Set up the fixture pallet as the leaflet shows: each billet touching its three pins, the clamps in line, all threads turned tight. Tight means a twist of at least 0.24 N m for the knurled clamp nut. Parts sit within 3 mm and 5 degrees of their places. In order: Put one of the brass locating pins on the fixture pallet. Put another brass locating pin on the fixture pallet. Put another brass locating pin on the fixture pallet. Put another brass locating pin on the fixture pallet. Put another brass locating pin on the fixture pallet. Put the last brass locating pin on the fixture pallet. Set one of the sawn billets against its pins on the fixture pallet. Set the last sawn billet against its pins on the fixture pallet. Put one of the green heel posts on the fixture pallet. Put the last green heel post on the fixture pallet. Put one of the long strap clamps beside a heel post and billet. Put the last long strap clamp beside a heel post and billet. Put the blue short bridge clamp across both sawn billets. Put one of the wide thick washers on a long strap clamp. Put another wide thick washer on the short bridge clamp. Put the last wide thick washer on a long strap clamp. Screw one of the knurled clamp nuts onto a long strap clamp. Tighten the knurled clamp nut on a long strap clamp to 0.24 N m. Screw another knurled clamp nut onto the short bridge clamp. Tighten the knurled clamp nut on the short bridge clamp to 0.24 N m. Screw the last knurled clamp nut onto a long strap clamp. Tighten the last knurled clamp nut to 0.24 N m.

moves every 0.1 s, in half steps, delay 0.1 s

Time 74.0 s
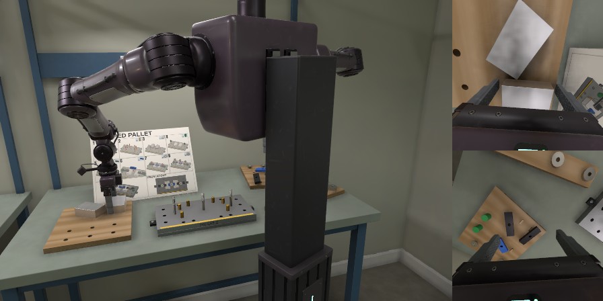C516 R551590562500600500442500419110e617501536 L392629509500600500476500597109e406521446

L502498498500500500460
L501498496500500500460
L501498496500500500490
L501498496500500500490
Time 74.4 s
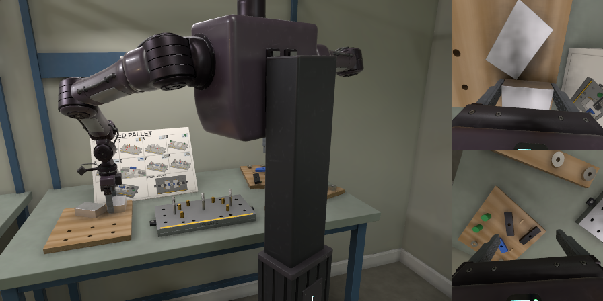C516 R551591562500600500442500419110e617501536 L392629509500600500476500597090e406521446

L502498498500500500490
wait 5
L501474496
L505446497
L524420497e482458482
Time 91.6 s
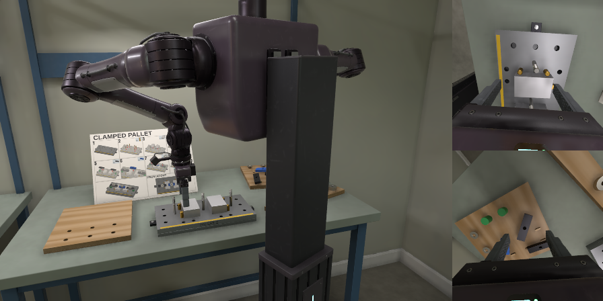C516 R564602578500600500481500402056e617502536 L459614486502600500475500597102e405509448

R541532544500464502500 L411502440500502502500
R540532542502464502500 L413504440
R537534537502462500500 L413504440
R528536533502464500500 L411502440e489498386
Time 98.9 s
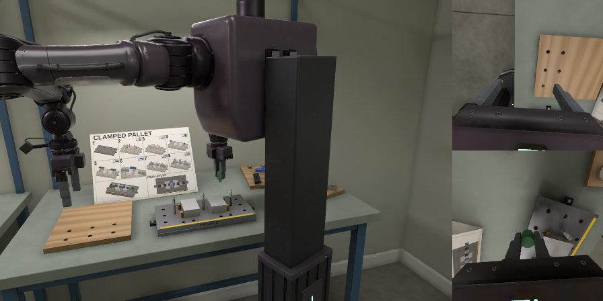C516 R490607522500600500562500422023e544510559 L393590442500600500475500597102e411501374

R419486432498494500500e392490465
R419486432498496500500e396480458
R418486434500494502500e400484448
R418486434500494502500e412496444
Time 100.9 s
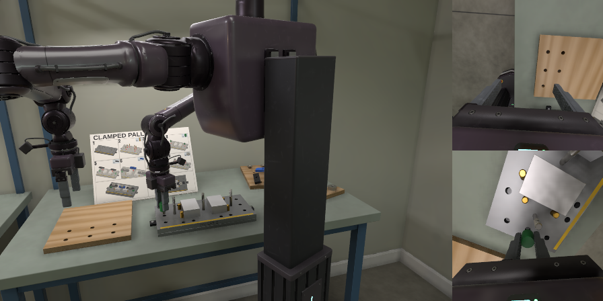C516 R446621487500600500572500431023e500519526 L393590442500600500475500597102e411501374

R504510501
R502516500
R502520500
R504516501
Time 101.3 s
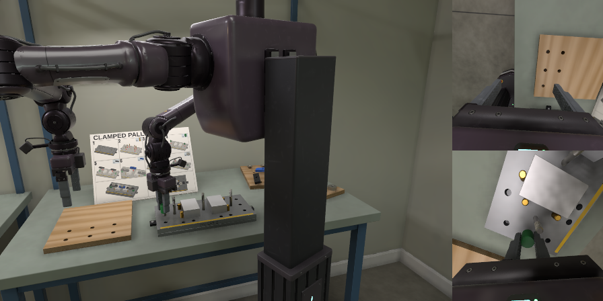C516 R446624487500600500572500431023e500521525 L393590442500600500475500597102e410501374

hold
hold
hold
hold
hold
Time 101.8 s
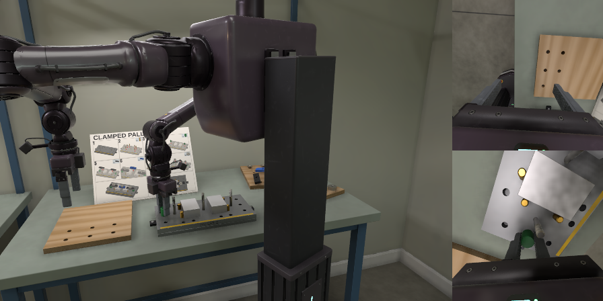C516 R446626487500600500572500431023e500522524 L393590442500600500475500597102e410501374

R504498501
hold
hold
R504498501500500500517
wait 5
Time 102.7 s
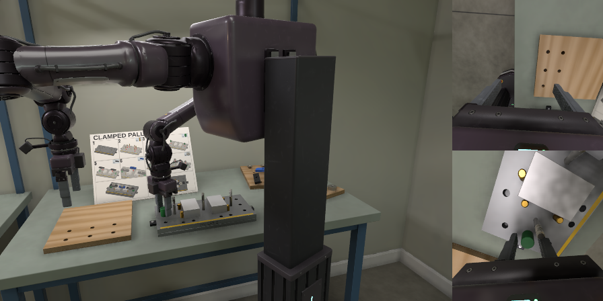C516 R446626488500600500572500431040e500522525 L393590442500600500475500597102e410501374

R504484499
R504458499
R507430505
R517410513
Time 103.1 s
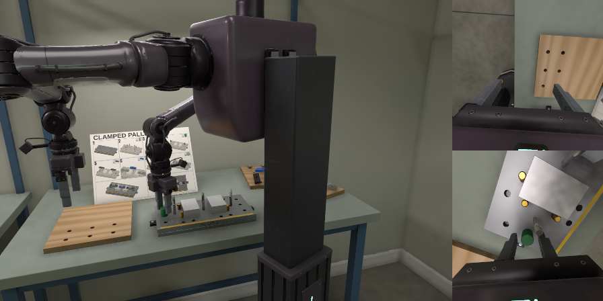C516 R446620488500600500572500431040e501517528 L393590442500600500475500597102e410501374

R538414531500500500504e528448551
R558436551e543440562
R574462565e556450565
R584488572e565470561
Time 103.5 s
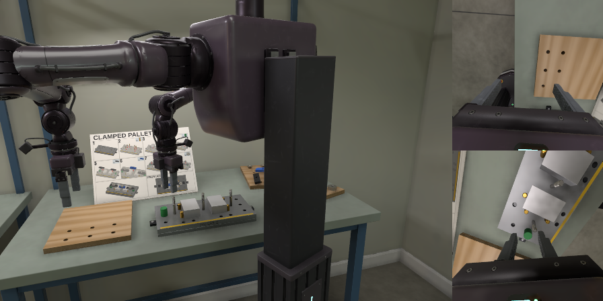C516 R455604496499600500572501431044e510506542 L393590442500600500475500597102e410502374

R586502573e577484561
R584506574e582488556
R584506574 L502498498
R584504574
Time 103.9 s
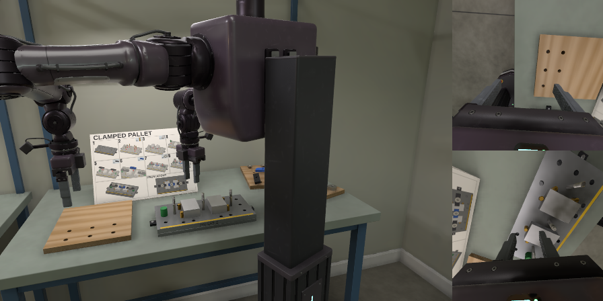C516 R474604513500600500572500431044e529502554 L393590442500600500475500597102e411502374

R586504573e600498537
R584504574
R584506574
R584506575
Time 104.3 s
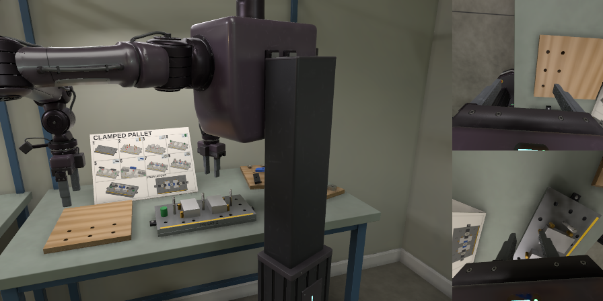C516 R492605529500600500572500431044e552501561 L393589442500600500475500597102e411502374

R584506574
R584506574e594490498
R584504574e590488490
R582504574
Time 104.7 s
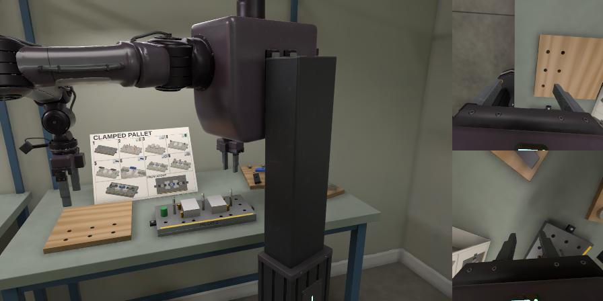C516 R510606546500600500572500431044e575499560 L393589442500600500475500597102e411501374

R584506574
R584506574
R584504574e573514469 Le497502505
R584504574e563514470
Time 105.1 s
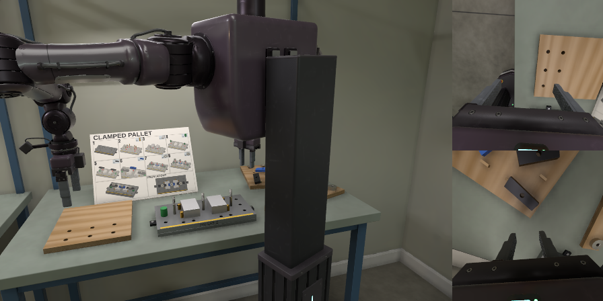C516 R528608562500600500572500431044e593500554 L393589442500600500475500597102e411501374

R584506574
R582504574
R582504574
R582506572
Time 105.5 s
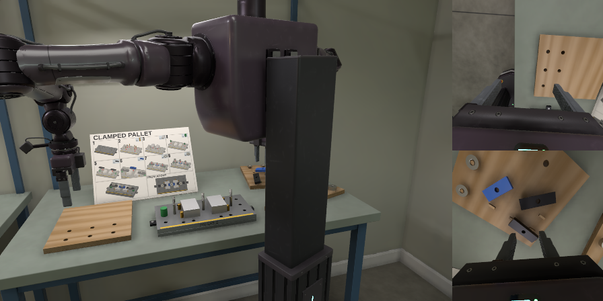C516 R546609578500600500572500431044e603502548 L393589442500600500475500597102e411501374

R582506572
R582504574
R579506570
R576508567
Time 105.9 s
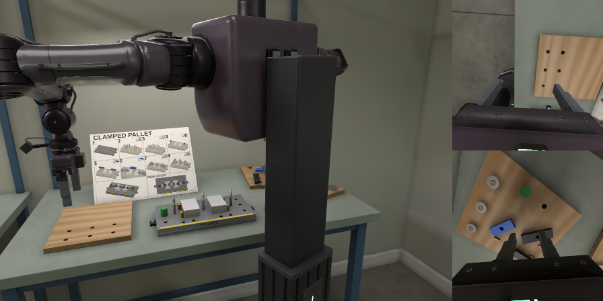C516 R564610595500600500572500431044e605502547 L393589442500600500475500597102e411501374

R561516552
R535530529
R515530511
R504514501
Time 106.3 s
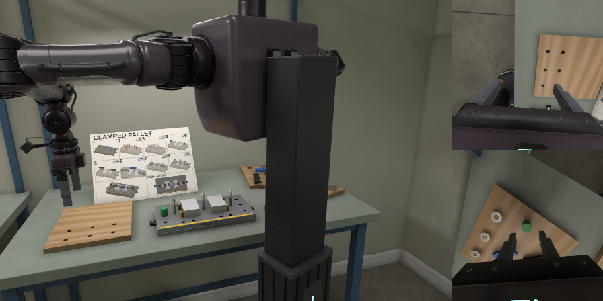C516 R575616605500600500572500431044e602504549 L394589443500600500475500597102e411501374

hold
hold
hold
hold
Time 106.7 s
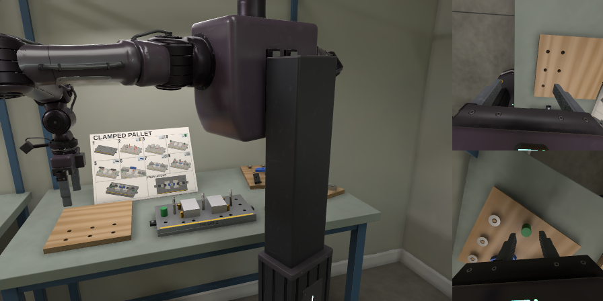C516 R575617605500600500572500431044e602504549 L394589442500600500475500597102e411501374

hold
R495498497
hold
hold
hold
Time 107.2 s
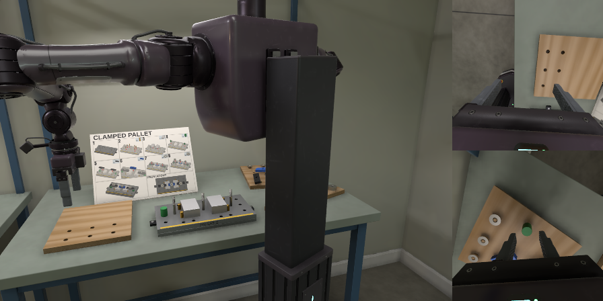C516 R575617605500600500572500431044e602504549 L393589443500600500475500597102e411501374

R500516498
R498532500
R498536500
R500534498
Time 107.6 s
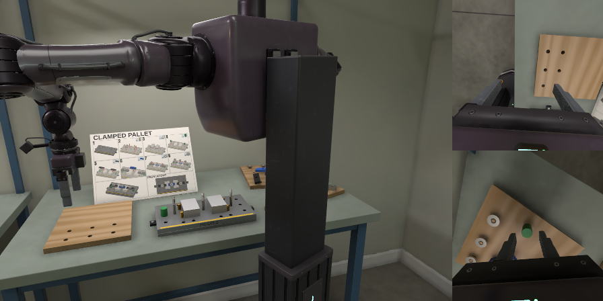C516 R574621605500600500572500431044e599507551 L394589442500600500475500597102e411501374

R500532498
R502526498
R502514498
hold
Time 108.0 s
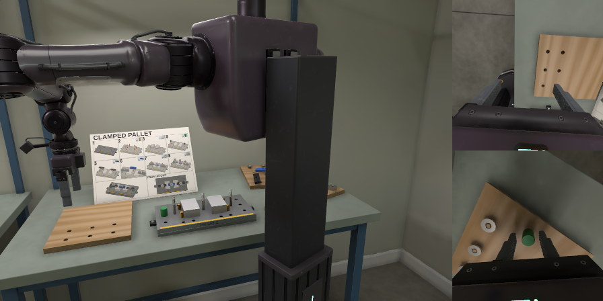C516 R574628605500600500572500431044e596509552 L393589443500600500475500597102e411501374

hold
R500498498500500500460
R500498498500500500460
R500498498500500500460
hold
R502498498
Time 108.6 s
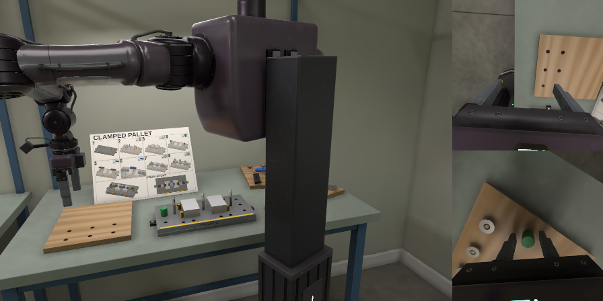C516 R574628605500600500572500431036e596509552 L393589442500600500475500597102e411501374

R502498498500500500472
hold
hold
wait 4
R501476496
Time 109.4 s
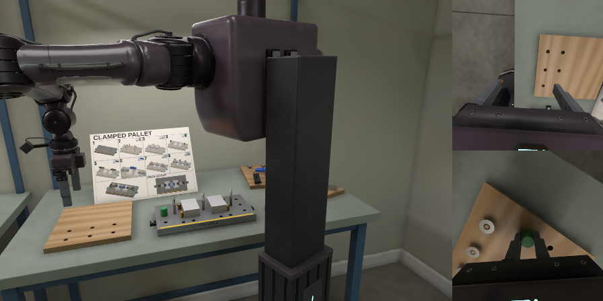C516 R574628605500600500572500431023e596509552 L393589442500600500475500597102e411501374

R499454494
R489448480
R476454456
R460470433
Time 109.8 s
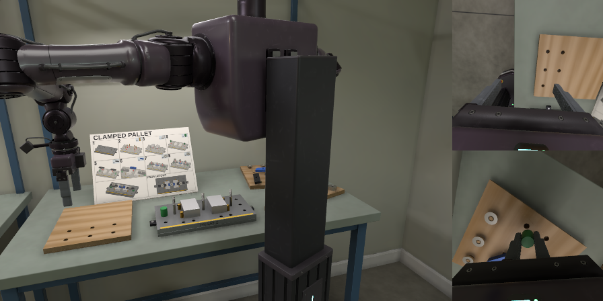C516 R572619601500600500572500431023e603505548 L394589443500600500475500597102e411501374

R448486415
R445496408
R444496406
R444496406
